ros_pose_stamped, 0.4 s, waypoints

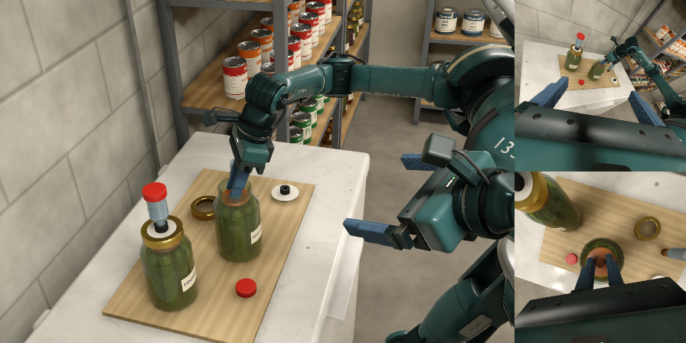R 542 -125 174, 34 7 -94, 21 -98 0, 21. L 332 206 401, 55 -72 -43, -68 -68 27, 110. Base. Camera 465 723 797, 3 -82 -57, -100 0 -5
right_pose: {position: {x: 0.5420, y: -0.1254, z: 0.1742}, orientation: {x: -0.979, y: -0.101, z: -0.176, w: 0.020}}
right_gripper: {position: 0.0212}
left_pose: {position: {x: 0.3320, y: 0.2057, z: 0.4014}, orientation: {x: 0.807, y: -0.254, z: 0.437, w: 0.306}}
left_gripper: {position: 0.1100}
base: {forward: 0.0000, left: 0.0000, turn_left: 0.000}

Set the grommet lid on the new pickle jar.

right_pose: {position: {x: 0.5378, y: -0.1306, z: 0.2084}, orientation: {x: -0.979, y: -0.093, z: -0.180, w: 0.017}}
right_gripper: {position: 0.0422}
base: {forward: 0.0000, left: 0.0001, turn_left: 0.000}
